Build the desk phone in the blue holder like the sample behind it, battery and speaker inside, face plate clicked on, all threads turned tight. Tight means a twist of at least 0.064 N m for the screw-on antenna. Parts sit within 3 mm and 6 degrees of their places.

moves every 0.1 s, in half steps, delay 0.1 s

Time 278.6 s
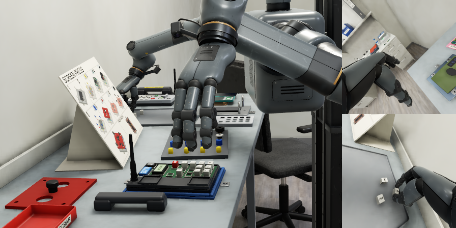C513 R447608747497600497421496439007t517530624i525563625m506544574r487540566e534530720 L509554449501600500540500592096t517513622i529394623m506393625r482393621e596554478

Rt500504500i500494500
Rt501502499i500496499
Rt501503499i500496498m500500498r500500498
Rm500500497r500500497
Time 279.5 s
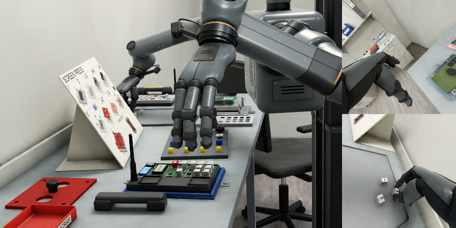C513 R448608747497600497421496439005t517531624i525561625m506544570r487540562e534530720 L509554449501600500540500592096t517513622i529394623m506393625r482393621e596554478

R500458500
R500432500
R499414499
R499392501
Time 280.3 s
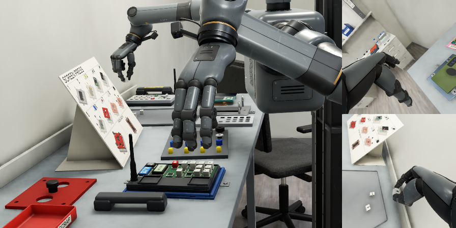C513 R447572746497600497421496439005t517531624i525561625m506544570r487540562e541518721 L509554449501600500540500592096t517513622i529394623m506393625r482393621e596554478

R504410425500496497500
R505444395500494497500
R506476380499492496500
R506496371499492493500
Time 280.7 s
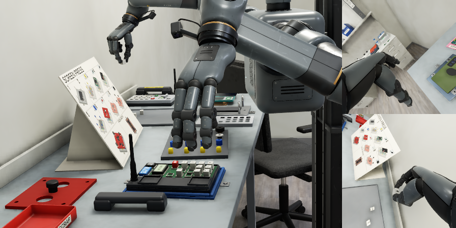C513 R448555729499600498423497436005t517531624i525561625m506544570r487540562e548512721 L509554449501600500540500592096t517513622i529394623m506393625r482393621e596554478

R505500370497492494500
R505502370499492496500
R507502370499492496500
R509500371499492496500
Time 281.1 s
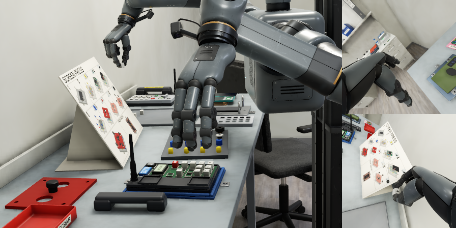C513 R450555701503600497427500432005t517531624i525561625m506544570r487540562e553510721 L509554449501600500540500592096t517513622i529394623m506393625r482393621e596554478

R510500370499492496500e484494496
R515500371499492496500
R517498371499492496500
R524500375500492494500
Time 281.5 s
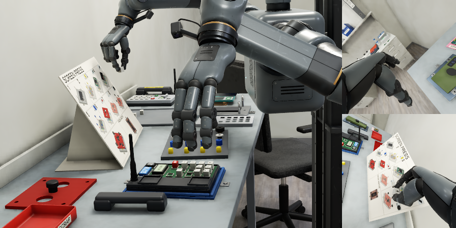C513 R453555673506600497431503428005t517531624i525561625m506544570r487540562e550509720 L509554449501600500540500592096t517513622i529394623m506393625r482393621e596554478

R527500375500492494500
R530500375499492496500
R534500374500494497500
R539500375500494497500
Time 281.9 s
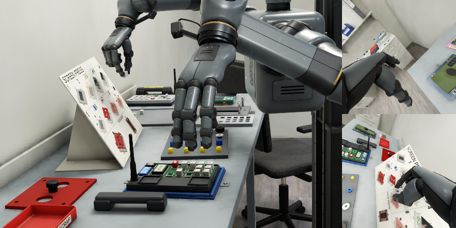C513 R459555646510599498435505424005t517531624i525561625m506544570r487540562e542510719 L509554449501600500540500592096t517513622i529394623m506393625r482393621e596554478

R543498379499492496500e443496478
R546498379500492494500e438492472
R547500381500494494500e433494465
R551502382499494496500
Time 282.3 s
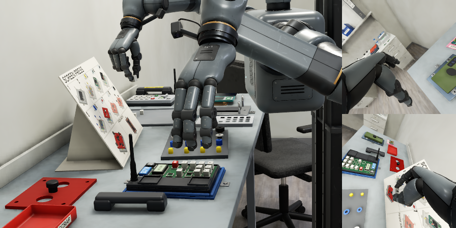C513 R468555619514599499440508421005t517531624i525561625m506544570r487540562e529510714 L509554449501600500540500592096t517513622i529394623m506393625r482393621e596554478

R554500385500492497500
R557500385500492497500
R557500385499494496500e429488430
R558500386499494496500t500504499i500498500m500500499r500501499e433484420
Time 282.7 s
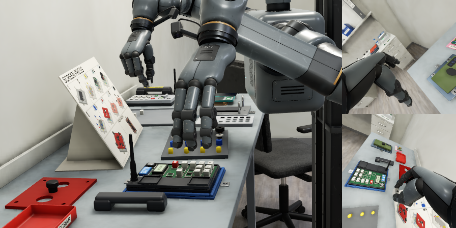C513 R480555594517599501444510418005t517531624i525561625m506544570r487540562e513509703 L509553449501600500540500592096t517513622i529394623m506393625r482393621e596554478

R558500386500494497500e436484411
R558500386500494497500e441486400
R557504388499494496500t501504499i500495499e451488396
R550518401499494496500e461496403
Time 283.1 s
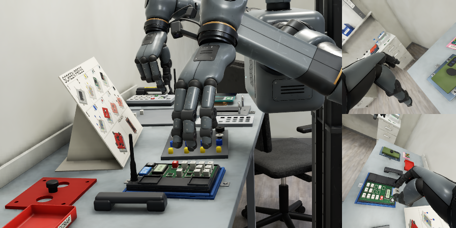C513 R493555570520598502449512415005t516531623i525562625m506544569r487541561e499505684 L509554449501600500540500592096t517513622i529394623m506393625r482393621e596554478

R542532418500494497500e470504414
R529544445e478514439
R517552466499498499500e484520465
R508558483
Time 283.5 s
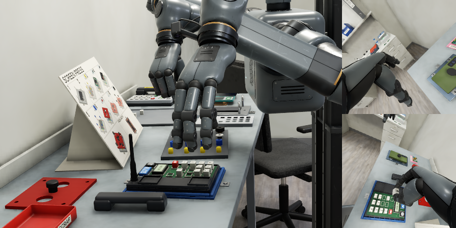C513 R502563554522598504452514414005t516531623i525561625m506544569r487541561e492506665 L509554449501600500540500592096t517513622i529394623m506393625r482393621e596554478

R504560493
R501562499
R500562500
R501562501
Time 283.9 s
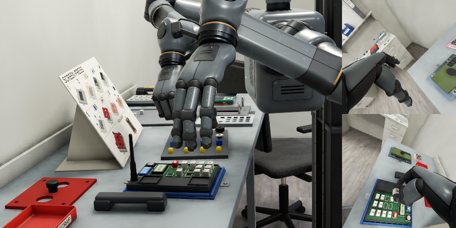C513 R502576552522597503452514413005t516531623i525561625m506544569r487541561e490512662 L509554449501600500540500592096t517513622i529394623m506393625r482393621e596554478

R501562501
R500562503e494532492
R500560500e494532492
R500558500e494534494
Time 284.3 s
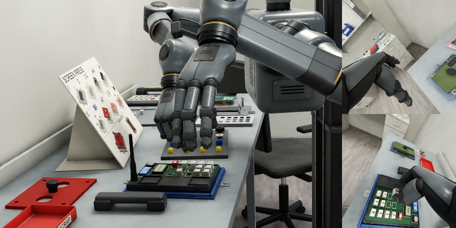C513 R502590552522597503452514413005t516531623i525561625m506544569r487541561e488519660 L509554449501600500540500592096t517513622i529394623m506393625r482393621e596554478

R500552500e496534496
R501532501e499522496
hold
hold
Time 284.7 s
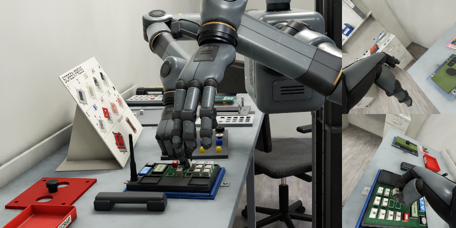C513 R502599552522597503452514413005t516531623i525561625m506544569r487541561e487525659 L509554449501600500540500592096t517513622i529394623m506393625r482393621e596554478

hold
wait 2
R500510500500504497500
R499520501503510494500
R499522501503510494500
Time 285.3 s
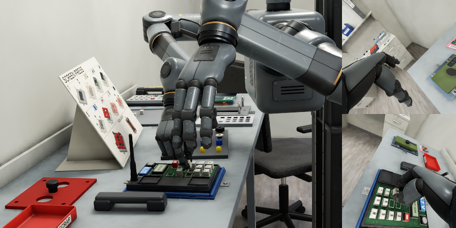C513 R502600552524597503450515414005t516531623i525561625m506544569r487541561e487526659 L509554449501600500540500592096t517513622i529394623m506393625r482393621e596554478

R500516500501506496500
R499510499
R499508499
R499506499
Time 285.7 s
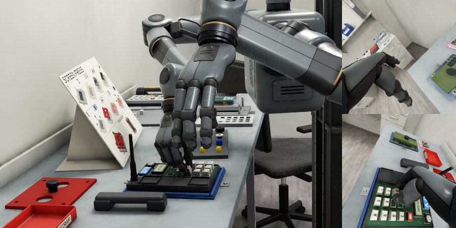C513 R502603552526596503447517417005t516531623i525561625m506544569r487541561e487529658 L509554449501600500540500592096t517513622i529394623m506393625r482393621e596554478

R496504499
R496502499
hold
R499500499
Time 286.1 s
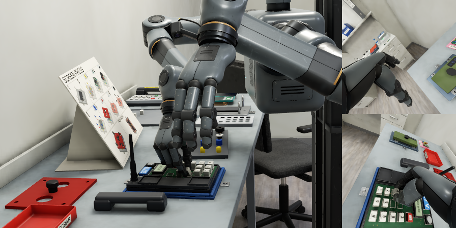C513 R501604552526596503448517417005t516531623i525561625m506544569r487541561e487529658 L509554449501600500540500592096t517513622i529394623m506393625r482393621e596554478

Rt501503500i500497499
Rt500501500i500499500
Rt500500499i500501500
Rt500499499i500502500
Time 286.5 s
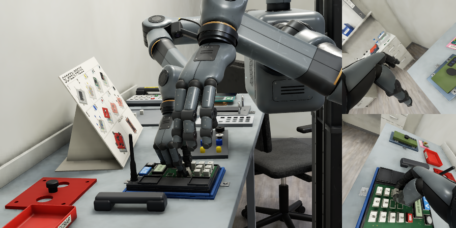C513 R501604551526596503448517417006t516530624i525561625m506544569r487541561e487529658 L509554449501600500540500592096t517513622i529394623m506393625r482393621e596554478

Rt500498500i500503500
Rt500498500i500503500
Rt500495500i500506500m500500501r500500501
Rt500497500m500500503r500499503
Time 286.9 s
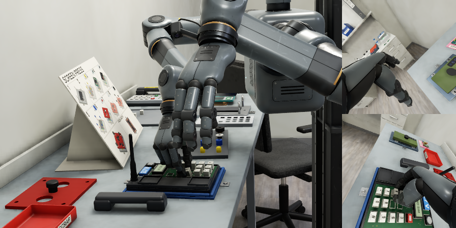C513 R501604551526596503448517417010t516528623i525564625m506544569r487541561e487529658 L509554449501600500540500592096t517513622i529394623m506393625r482393621e596554478

Rm500500504r500499504
Rt501500500i500502500m500500504r500499504
Rm500500503r500500503
Ri500502500
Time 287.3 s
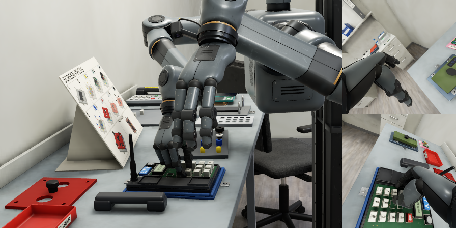C513 R501604551526596503448517417013t516525623i525566625m506544573r487540565e487529658 L509554449501600500540500592096t517513622i529394623m506393625r482393621e596554478

hold
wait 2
R497488500i500502500
R496472499t500502500i500500501
R496450499t500503499i500496499m500500499r500500499
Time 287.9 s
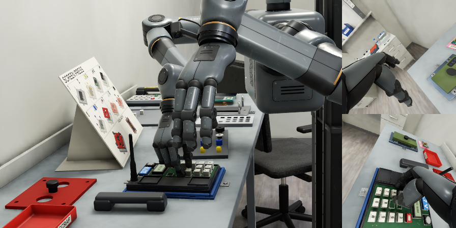C513 R501602551526596503447517417014t517525623i525568625m506544574r487540566e487529658 L509554449501600500540500592096t517513622i529394623m506393625r482393621e596554478

R497428500t500503500m500500497r500500498e504450510
R499400499t500500501i500498499m500500501r500500501e509434508
R500380500t500502500i500497500m500500499r500500499e513428513
R499370501m500500498r500500498e517430514
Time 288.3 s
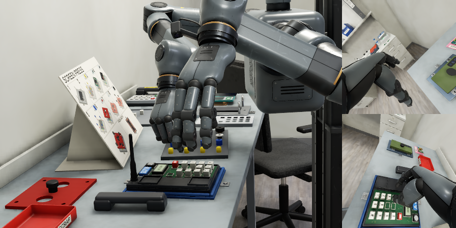C513 R500584551526596503448517417010t517528623i525564624m506544574r487540566e488519660 L509554449501600500540500592096t517513622i529394623m506393625r482393621e596554478

R494374509500502500500t500499500i500502501m500500501r500500501e520436520
R478384531500506500500e523450539
R461404560501512501500
R446438587500516503500i500501500
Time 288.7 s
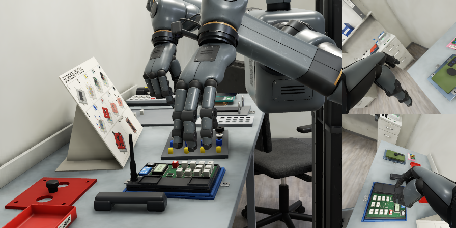C513 R498559555526597502445516418011t517527623i525565625m506544574r487540566e492506665 L509554449501600500540500592096t517513622i529394623m506393625r482393621e596554478

R434472604500518503500
R427494611501520504500
R426500612501522504500e550506592
R429502609501522504500
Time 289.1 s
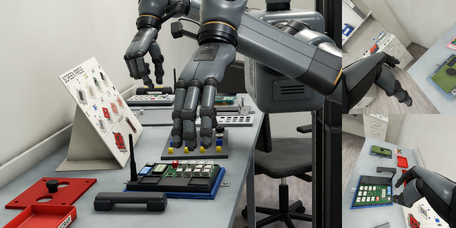C513 R483553577523597498433514427011t517527623i525566625m506544575r487540567e500505685 L509554449501600500540500592096t517513622i529394623m506393625r482393621e596554478

R430500608501520504500
R430500611501520504500
R430500611501522504500
R433500611503522506500e557500548
